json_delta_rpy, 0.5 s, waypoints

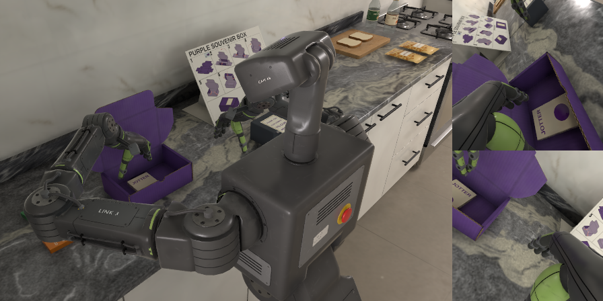R 410 -219 1045, 0 0 -100, 100 -3 0, 96, tips 15 -12 123, 21 106 124, 4 106 125, -12 107 122, -28 104 102. L 547 43 1023, 16 1 -99, -15 99 -2, 94, tips 15 8 124, 21 -101 126, 4 -102 125, -13 -102 122, -28 -101 104. Base. Camera -331 567 1759, 57 -59 -57, -72 -70 0

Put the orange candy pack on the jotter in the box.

{"right": {"position": {"x": -0.2, "y": 1.3, "z": 0.3}, "rotation": {"roll": -0.1, "pitch": 0.0, "yaw": 0.0}, "thumb": {"thumb_x": 0.1, "thumb_y": -0.1, "thumb_z": 0.0}, "index": {"index_x": 0.0, "index_y": 0.2, "index_z": -0.1}, "middle": {"middle_x": 0.0, "middle_y": 0.2, "middle_z": 0.0}, "ring": {"ring_x": -0.1, "ring_y": -0.3, "ring_z": 0.1}, "little": {"little_x": -0.5, "little_y": 0.3, "little_z": 0.2}}, "left": {"position": {"x": -3.7, "y": 102.8, "z": 1.0}, "rotation": {"roll": -2.0, "pitch": 3.3, "yaw": 30.4}, "thumb": {"thumb_x": 0.1, "thumb_y": 0.0, "thumb_z": 0.2}, "index": {"index_x": 0.1, "index_y": -1.8, "index_z": -0.5}, "middle": {"middle_x": 0.1, "middle_y": -0.4, "middle_z": -0.1}, "ring": {"ring_x": 0.0, "ring_y": -0.2, "ring_z": 0.0}, "little": {"little_x": 0.1, "little_y": -0.2, "little_z": 0.3}}}
